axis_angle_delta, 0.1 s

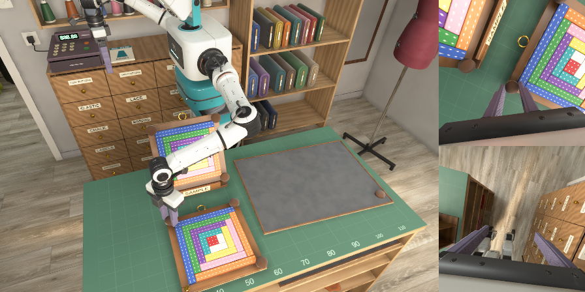R 424 -117 344, 0 0 -100, 0 -100 0, 128. L 387 554 41, 0 0 -100, -48 88 0, 36. Base. Camera 474 1168 939, -31 -67 -68, -91 42 0

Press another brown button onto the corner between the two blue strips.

right position: 0.0 0.0 0.0
left position: -0.1 -0.1 -0.8; rotation: 0.29 0.77 -0.56 0.1; gripper: 2.6
base: 0.0 0.0 0.0
